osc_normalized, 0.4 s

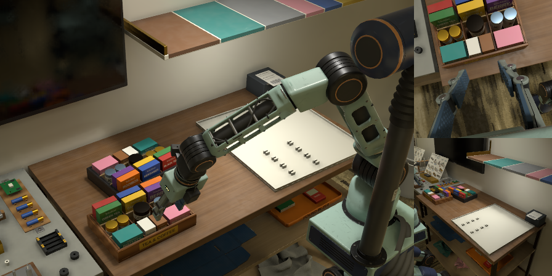R 315 471 174, 44 0 -90, 1 -100 1, 58. Base. Camera -628 1072 1163, 66 -50 -56, -59 -81 3

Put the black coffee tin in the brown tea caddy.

[-0.033, -0.002, 0.012, 0.000, 0.000, 0.000, 0.15, 0.000, 0.000, 0.000]
